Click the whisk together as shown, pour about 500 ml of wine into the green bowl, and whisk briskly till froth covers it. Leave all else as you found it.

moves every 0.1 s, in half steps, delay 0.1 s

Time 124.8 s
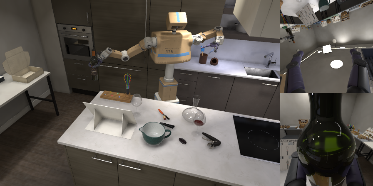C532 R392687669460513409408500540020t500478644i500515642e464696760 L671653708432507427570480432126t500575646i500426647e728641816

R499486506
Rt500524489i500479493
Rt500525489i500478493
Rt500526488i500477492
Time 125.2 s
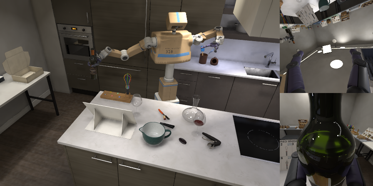C532 R391685670460513409408500540019t500478644i500515641e463694760 L671653708432507427570480432126t500575646i500426647e728641816

hold
Rt500528487i500476491
hold
Rt500529485i500475490
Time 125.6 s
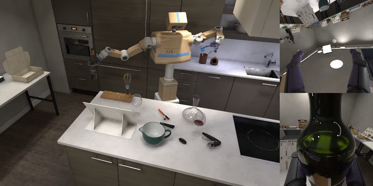C532 R390686670460513409409500540019t500479644i500514641e463694760 L671653708432507427570480432126t500575646i500426647e728641816

R503492505505500497500
Rt500530484i500474489 B501501502
B506505511
R504490501t500531483i500473489 B514512524
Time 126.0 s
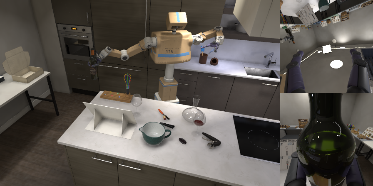C532 R391686669461514409408501540017t500479644i500513640e463693759 L671653708432507427571480432126t500575646i500426647e728641816

B521519537
B528525549
B534531560
B537534566
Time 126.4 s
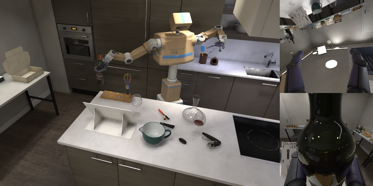C532 R417686637473514405404501528017t500479643i500513640e475693739 L690653711442507419579480442126t500575646i500426647e732641824

B540537572
R501494506502500498500t500532483i500474491 B542539575
B540538573
B538536568
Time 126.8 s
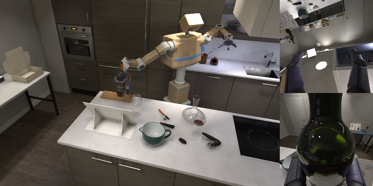C532 R472686589494514401400501506018t500479644i500514641e505693702 L722653720460507408589480460126t500575646i500426647e738641839

B535533562
B530528554
B523521542
B517514528
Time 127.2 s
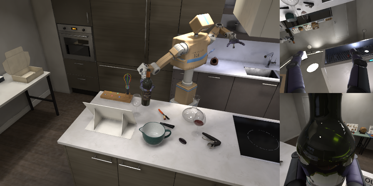C532 R523685560511514402401501489018t500479644i500514641e537693676 L747653733477507403595480476126t500575646i500426647e740640854

B508507514
hold
Rt500532481
hold
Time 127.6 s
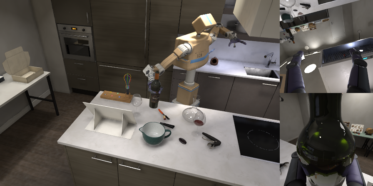C532 R533686555514514402401501486018t500479644i500514641e547693670 L750653737481507402596480480126t500575646i500426647e740640859

hold
hold
hold
hold
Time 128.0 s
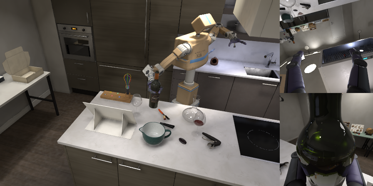C532 R534686555515514402401501485018t500479643i500514641e547693670 L751653736481507402596480480126t500575646i500426647e741641858

hold
hold
R500500508505504503500i500474491
R499508512509510506500
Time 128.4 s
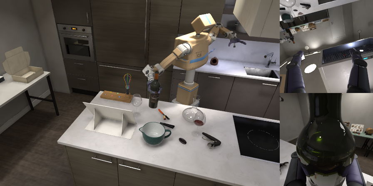C532 R533686555514514402401501486018t500479643i500514641e547693670 L750653736481507402596480480126t500575646i500426647e741641858

R496522519512518509500
R494532525516524512500
R493540529519528515500
R491540529519530515500
